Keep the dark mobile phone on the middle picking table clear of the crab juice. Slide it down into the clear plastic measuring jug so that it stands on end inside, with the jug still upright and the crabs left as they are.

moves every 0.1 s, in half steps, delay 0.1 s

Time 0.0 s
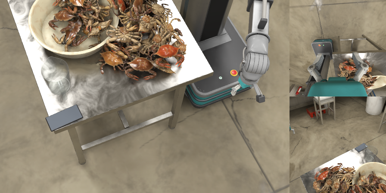C563 R608843431499600500408500460070e612794456

hold
R489500495498498504500
R472500490497496507500
R442498482495494513500
R413496475492492520500
R396494469489488526500
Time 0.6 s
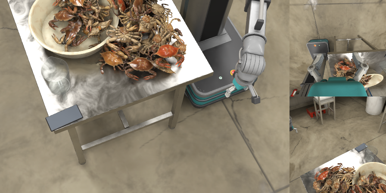C563 R599843428492600497410492457070e609794455

R391492470490488528500
R392488474492488529500
R388486477495488528500
R389484480497488529500
R388482483497488529500
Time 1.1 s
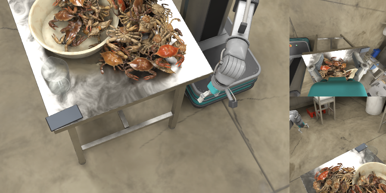C563 R567840420467593487422465448070e590794451

R389482486499488528500
R387480490499488528500
R388478492502488527500
R389478495502490527500
R390476499504492526500
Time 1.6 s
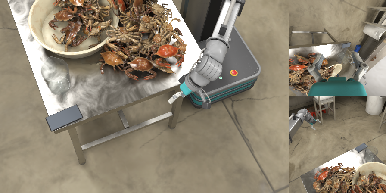C563 R541835416449584483437450441070e576794449

R389476501504492526500
R389476506505492524500
R390478508506492522500
R391478513507494520500
R391478517507496520500
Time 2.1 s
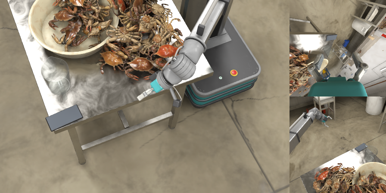C563 R508829417432571482455440434070e552794449

R392478520509496521500
R393478523509498519500
R393480527508500516500
R394482530507500514500
R395484534507500514500
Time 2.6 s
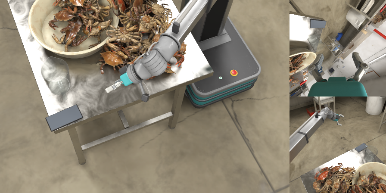C563 R479824423422561486466439428070e530794452

R396484537508502512500
R399486540507504509500
R399488545505506509500
R399490549504506506500
R402492552504508506500
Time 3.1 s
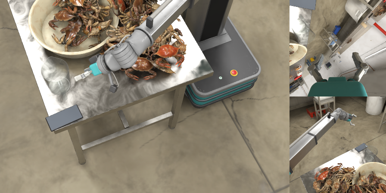C563 R453821433417555491468440426070e512794457

R415494549503508503500
R431496541501508503500
R456498527
R479498513
R493498506502502501500
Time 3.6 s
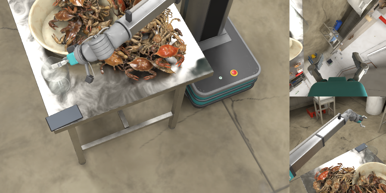C563 R435820443415553497466441427070e493794464

hold
hold
R500500500
R500502500
R500508500
R500514500e499514502
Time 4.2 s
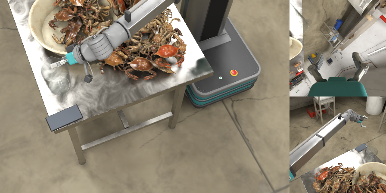C563 R434821443415553498465441427070e493795464

R500522500e499522502
R500530500e499530502
R500538500e499538502
R500544500e499542502
R500550500e497544501
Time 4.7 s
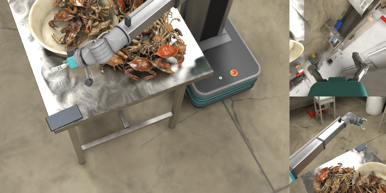C563 R434829443415553498465441427070e493803464

R500556500e496544500
R500556500e496544500
R500554500e497544501
R500554500e499544502
R500552500e499544502
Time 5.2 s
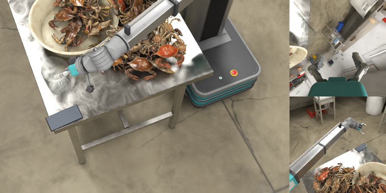C563 R434843443416555498464442427070e492816463

R500550500e500544500
R502550501e502544501
R502550501e502544501
R500552500e500544500
R500552500e498544499
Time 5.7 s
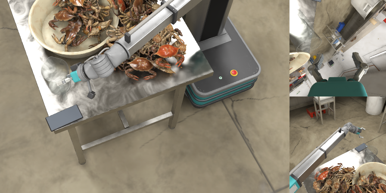C563 R434855443416554498464442427070e492828464

R500552500e500544500
R500552500e500544500
R500552500e498544499
R500552500e499544502
R500552500e499544502
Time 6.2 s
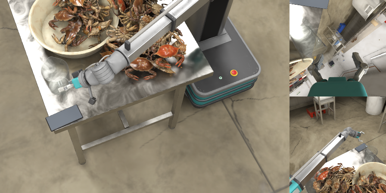C563 R434866443416555498464442427070e492838464

R500552500e500544500
R500552500e500544500
R500552500e500544500
R500550500e500544500
R500552500e500544500
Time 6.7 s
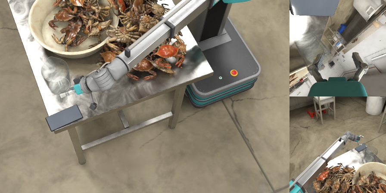C563 R434880443416555498464442427070e492853464

R500552500e500544500
R500552500e500544500
R500552500e499544502
R500552500e500544500
R500550500e500544500
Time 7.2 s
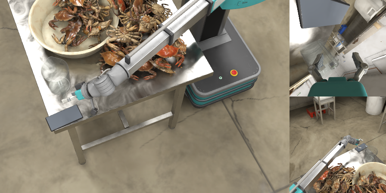C563 R434893443416555498464442427070e492866464

R500550500e500544500
R500548500e502544501
R500544500e502544501
R502534501e504540502
R502524501499500502500e502528501
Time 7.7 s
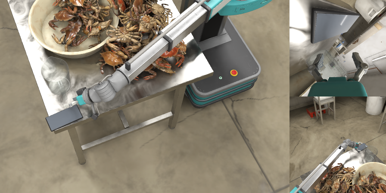C563 R434904443415553498465441427070e493878464

R500514500e500516500
R498508499e498508499
hold
hold
hold
R490504502500500496500
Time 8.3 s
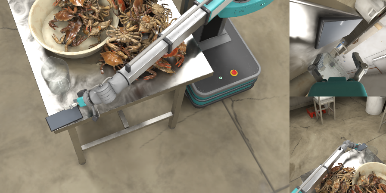C563 R434906443415553498465441427070e493880464

R483510504499500491500
R484520502500500485500
R493526497499500482500
R505518487496506488500
R518506477493512497500
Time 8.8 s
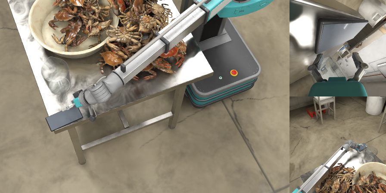C563 R432911443422562499457445429070e487880463

R526496470488518502500
R526496470486522503500
R520498474486522503500
R515496480486520503500
R508488490487520510500
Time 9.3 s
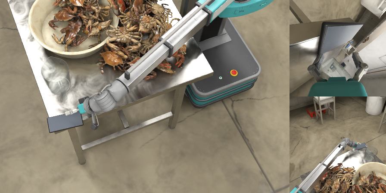C563 R438910436421561506447436444070e493880453

R504480502487522516500
R504472502485524520500
R509470495484524522500
R516480476482526516500
R524492462480528511500
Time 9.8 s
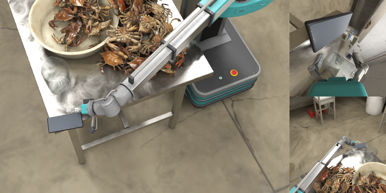C563 R440904434414549516449421466070e498880447

R530496450479530509500
R535498443478530506500
R531502448476530505500
R527508457477528503500
R516516476477528497500
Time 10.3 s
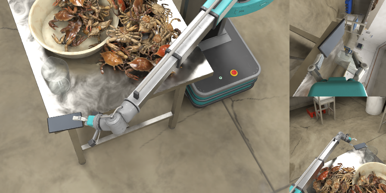C563 R448904422417548528448415495070e502880431

R507522494475526492500
R502524505475526492500
R501518509479522493500
R500510506488516497500
R500504504494508498500
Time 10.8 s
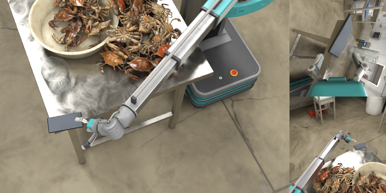C563 R449909421427559535446419525070e499880426

hold
hold
R500500500500500500500
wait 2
R500508500e500508500
R500518500e500518500
R500524500e500524500
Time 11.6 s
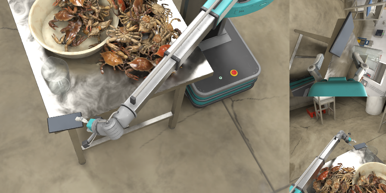C563 R449911422428560535446420526070e499882426

R500516500e500516500
hold
hold
R491504505497500497500
R484510508497500492500
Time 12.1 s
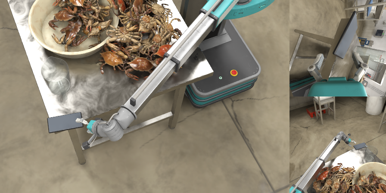C563 R449913422428560535446420526070e498884426

R478514510496500490500
R478514510494500489500
R478512510493500491500
R484510508497500492500
R491508505
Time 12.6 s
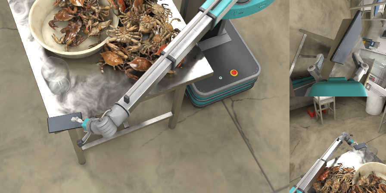C563 R444917424434567532440426530070e490884429

hold
R500500500
hold
R500498500498500499460
R500498500500500500460
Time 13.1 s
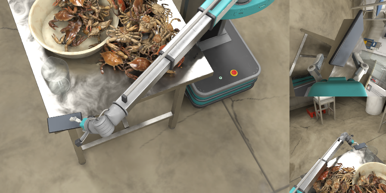C563 R443918424435568532439427530070e490884430

R500498500499500502460
R500500500501500503460
R502498501501500503460
R503494499503500503460
R503488497503500508460
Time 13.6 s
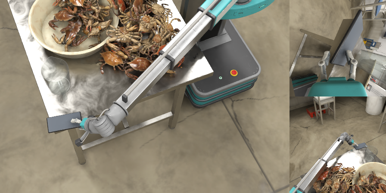C563 R443917424433567533440425529035e491884429

R506480496505500513500
R508474497510500517500
R506470496511500520500
R503468499511500520500
R497466501511500520500
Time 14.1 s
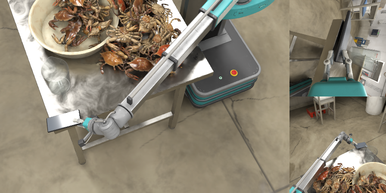C563 R444910424424553538453415524018e495884427

R492466503511500520500
R490472504508500516500
R491478505508500512500
R494486504
R499494502501500503500
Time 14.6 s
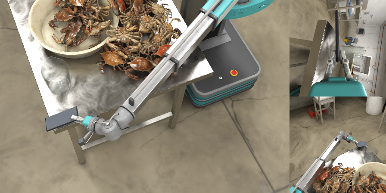C563 R442902425416536542467407516008e497884426

R500496500
hold
hold
R500494500
R500486500e502488501
R500476500e502480501
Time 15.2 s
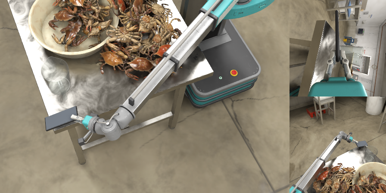C563 R442901425416536541468407516008e497883426

R500468500e502472501
R500462500e502464501
R502454501e502460501
R502446501e504456502
R500440500e504454502
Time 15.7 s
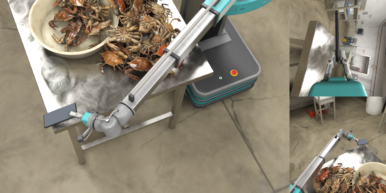C563 R442892425416536541468407516008e497875426

R500440500e502456501
R500446500e502456501
R502446501e502456501
R499446502e501456503
R499444502e502456501
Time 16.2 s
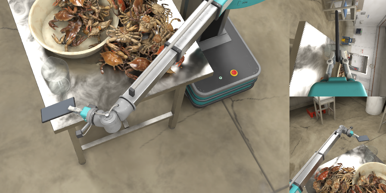C563 R442877425416534542469406515008e498860426

R500444500e502456501
R500446500499500497500e502456501
R500446500e502456501
R500446500e502456501
R502446501e502456501
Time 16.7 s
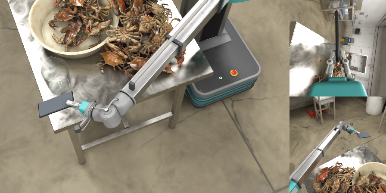C563 R442865425416534542469406515008e498848426

R502448501e502456501
R500448500e501456503
R500446500e502456501
R500446500e502456501
R502448501e502456501
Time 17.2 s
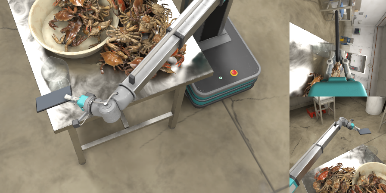C563 R442852425416534542469406515008e498835426

R500446500e502456501
R500446500e502456501
R500446500e502456501
R502448501e501456503
R501448503e501456503
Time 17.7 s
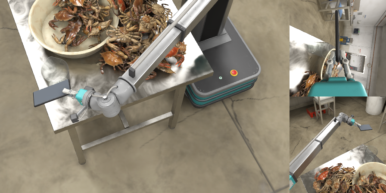C563 R442840425416534542469406515008e498823426

R499446502e501456503
R500446500e500456500
R500452500e500456500
R500460500e499456502
R500468500e499466502
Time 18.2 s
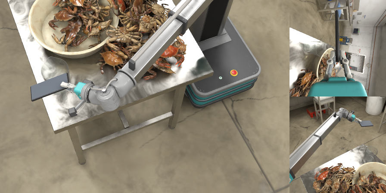C563 R442828425416535542468406515008e497811426

R500480500e501480503
R502490501e502492501
hold
hold
hold
R501500509503496497500
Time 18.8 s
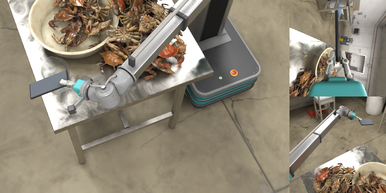C563 R442825425416536542468407516008e497808426

R500504522508492492500
R498506536514486488500
R496510546520482484500
R496514550521480481500
R494514552522480479500
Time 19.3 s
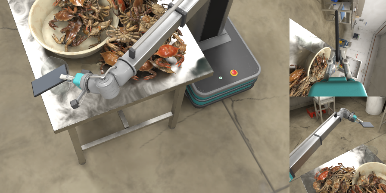C563 R441828433416540537457410500008e497808435

R493514549522480479500
R492516546522480479500
R490514544522480479500
R488514545524480480500
R487514542522480479500
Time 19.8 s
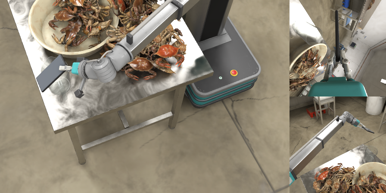C563 R438832446419550531442423473008e495808450

R488516538522480479500
R486516538521480481500
R485516535521480481500
R485516535524480480500
R484514532524480480500
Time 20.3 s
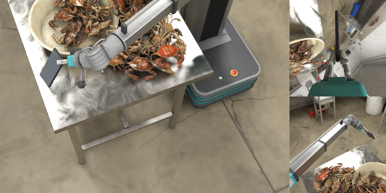C563 R434837457425560527437446445008e488808463

R485514531522480479500
R483514530522480479500
R483512530522480479500
R483512525522480479500
R484512524522480479500
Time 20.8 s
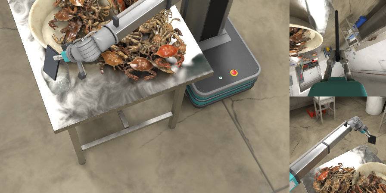C563 R430841464432568527440470426008e482808469

R484512524521480481500
R484510522521480481500
R488508519520482482500
R490506513516486487500
R494504508510490491500
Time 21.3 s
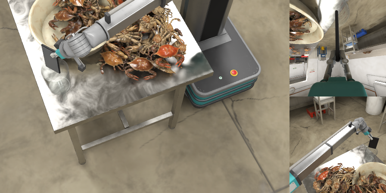C563 R425844470440574530452497412008e473808473

hold
hold
R500498500500500500500
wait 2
R502504501
R502516501e500518500
R500530500e500532500
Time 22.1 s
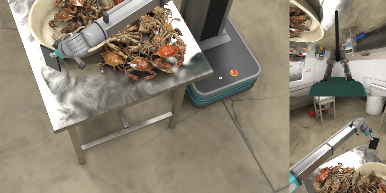C563 R425845470441575530454500411008e472808473

R500544500e498540499
R500552500e496544500
R500558500e495546502
R500554500e496544500
R502552501e498544499
